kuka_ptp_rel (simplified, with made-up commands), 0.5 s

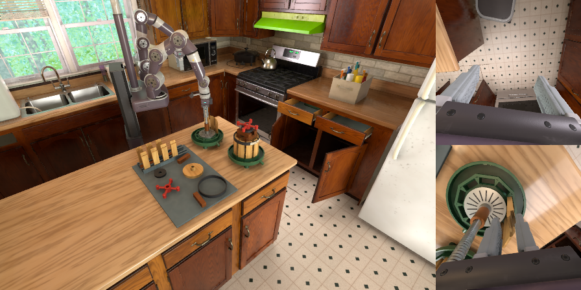R joints 28 18 29 113 1 19 -7, 337 -336 1083, 0 0 -100, 37 93 0, 26. L joints 0 2 -8 134 1 51 -1, 320 187 1272, 0 -1 -100, 1 100 -1, 94. Torso joints 895. Base. Camera -99 -1649 1777, 30 77 -57, 92 -38 -3

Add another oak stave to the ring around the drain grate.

R: PTP_REL {A1 20.55, A2 -5.37, A3 2.27, A4 6.68, A5 -0.68, A6 -3.26, A7 -27.85}
L: PTP_REL {A1 0.03, A2 0.06, A3 0.00, A4 -0.06, A5 0.01, A6 0.01, A7 -0.04}
